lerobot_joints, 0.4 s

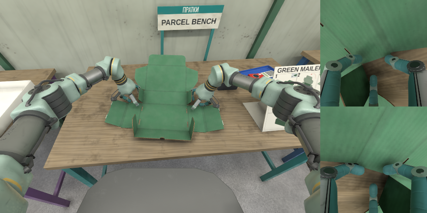R joints 77 31 -92 62 -106 73 102, 641 -196 9, 13 27 -95, 3 96 27, 43, tips 0 -29 133, 26 14 133, -26 14 133. L joints 75 21 -82 52 -115 83 89, 661 140 24, 10 -28 -95, 10 96 -27, 55, tips 0 35 146, 31 -18 147, -30 -18 147. Torso joints 357. Base. Head 0 48. Camera 107 -1 590, 66 0 -75, 0 -100 0
{"right_j1.pos": 76.8, "right_j2.pos": 30.9, "right_j3.pos": -92.4, "right_j4.pos": 62.5, "right_j5.pos": -106.3, "right_j6.pos": 72.7, "right_j7.pos": 101.8, "right_grip.pos": 30, "right_thumb_x.pos": 0.0, "right_thumb_y.pos": -29.2, "right_thumb_z.pos": 132.5, "right_index_x.pos": 25.8, "right_index_y.pos": 14.3, "right_index_z.pos": 132.9, "right_middle_x.pos": -25.8, "right_middle_y.pos": 14.2, "right_middle_z.pos": 132.9, "left_j1.pos": 74.9, "left_j2.pos": 21.3, "left_j3.pos": -82.3, "left_j4.pos": 52.1, "left_j5.pos": -114.5, "left_j6.pos": 82.7, "left_j7.pos": 89.0, "left_grip.pos": 39, "left_thumb_x.pos": 0.0, "left_thumb_y.pos": 35.4, "left_thumb_z.pos": 146.2, "left_index_x.pos": 30.9, "left_index_y.pos": -17.9, "left_index_z.pos": 146.7, "left_middle_x.pos": -30.2, "left_middle_y.pos": -17.7, "left_middle_z.pos": 146.7, "t1.pos": 357.2, "forward.pos": 0.0, "left.pos": 0.0, "turn_left.pos": 0.0, "pan.pos": 0.0, "tilt.pos": 48.0}

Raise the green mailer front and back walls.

{"right_j1.pos": 76.5, "right_j2.pos": 34.1, "right_j3.pos": -93.1, "right_j4.pos": 72.0, "right_j5.pos": -109.1, "right_j6.pos": 71.3, "right_j7.pos": 107.9, "right_grip.pos": 30, "right_thumb_x.pos": 0.0, "right_thumb_y.pos": -30.1, "right_thumb_z.pos": 132.9, "right_index_x.pos": 26.0, "right_index_y.pos": 14.3, "right_index_z.pos": 133.0, "right_middle_x.pos": -26.0, "right_middle_y.pos": 14.3, "right_middle_z.pos": 133.0, "left_j1.pos": 73.0, "left_j2.pos": 29.1, "left_j3.pos": -82.1, "left_j4.pos": 68.3, "left_j5.pos": -117.6, "left_j6.pos": 81.1, "left_j7.pos": 100.1, "left_grip.pos": 39, "left_thumb_x.pos": 0.0, "left_thumb_y.pos": 35.6, "left_thumb_z.pos": 146.2, "left_index_x.pos": 31.2, "left_index_y.pos": -18.2, "left_index_z.pos": 146.2, "left_middle_x.pos": -30.3, "left_middle_y.pos": -18.2, "left_middle_z.pos": 146.1, "t1.pos": 357.2, "forward.pos": -0.1, "left.pos": 0.1, "turn_left.pos": 0.0, "pan.pos": 0.0, "tilt.pos": 48.0}
